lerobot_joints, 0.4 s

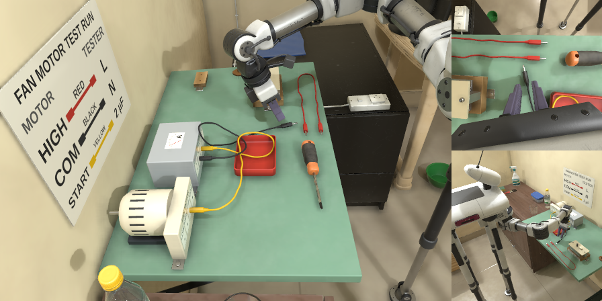R joints 76 103 -95 110 -73 102 -165, 599 -191 914, -36 -11 -93, -31 95 1, 22. Torso joints 613. Base. Camera 573 607 1485, 17 -74 -65, -99 -12 -11
{"j1.pos": 75.7, "j2.pos": 102.8, "j3.pos": -94.9, "j4.pos": 110.0, "j5.pos": -73.3, "j6.pos": 102.4, "j7.pos": -165.1, "grip.pos": 20, "t1.pos": 612.6, "forward.pos": 0.0, "left.pos": 0.0, "turn_left.pos": 0.0}

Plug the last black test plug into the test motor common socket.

{"j1.pos": 75.9, "j2.pos": 102.5, "j3.pos": -95.3, "j4.pos": 110.3, "j5.pos": -73.7, "j6.pos": 102.1, "j7.pos": -164.8, "grip.pos": 20, "t1.pos": 612.6, "forward.pos": -0.1, "left.pos": 0.0, "turn_left.pos": 0.0}
